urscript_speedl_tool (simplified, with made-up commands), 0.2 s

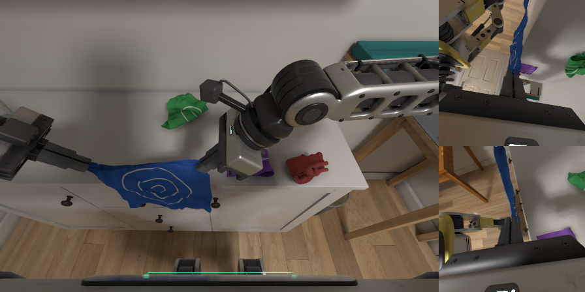R -29 305 174, -62 79 -2, 3 4 100, 2. L -270 308 178, 72 69 -3, 1 3 100, 2. Base. Head 0 54. Camera 1286, 0 81 58, 100 0 0

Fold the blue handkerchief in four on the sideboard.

right: speedl(in_tool([-0.058, 0.069, 0.074, 0.09, 0.00, 0.07]), a=5)
right: rq_move(255)
left: speedl(in_tool([0.062, 0.067, 0.064, 0.09, -0.03, -0.07]), a=5)
left: rq_move(254)
set_base([0.000, 0.000, 0.00])
set_head([0.00, 0.00])
